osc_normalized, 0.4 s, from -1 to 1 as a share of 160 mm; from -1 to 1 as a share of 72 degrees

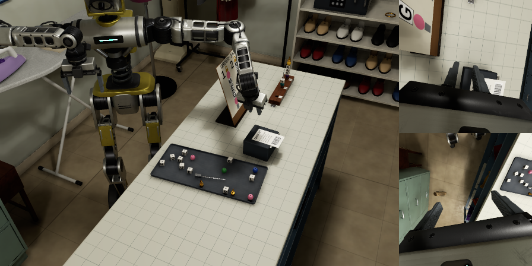R 356 -69 332, 0 0 -100, 0 100 0, 110. L 304 581 145, -34 24 -91, 58 82 0, 30. Base. Camera 1580 311 1113, -77 2 -64, 6 100 -4

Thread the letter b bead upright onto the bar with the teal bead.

[0.000, 0.000, 0.000, 0.000, 0.000, 0.000, -1.00, 0.468, -0.335, -0.066, -0.011, -0.015, -0.002, 0.46, 0.000, 0.000, 0.000]
